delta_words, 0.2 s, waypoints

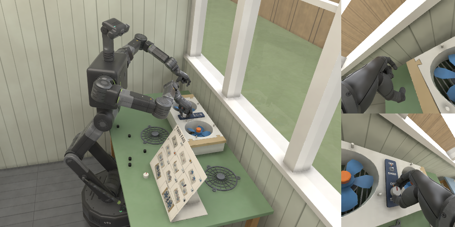R 165 1081 1677, 1 100 1, 97 -1 -23, 22, tips 15 28 124, 24 65 125, 6 64 125, -10 43 56, -22 42 51. L 158 1042 2001, 0 100 0, -91 0 -42, 39, tips 15 -10 115, 15 -84 117, 7 -43 74, -10 -40 66, -22 -39 59. Base. Camera 2006, 4 54 84, 100 -6 0

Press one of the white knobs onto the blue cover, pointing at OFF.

R left 2 down 9 tipleft 1 close 16t502523493i498486496m500492498r500500500l501499501 L right 0 tipaway 0 close 1t500500500m500500500r500500500l500500500 B500500500
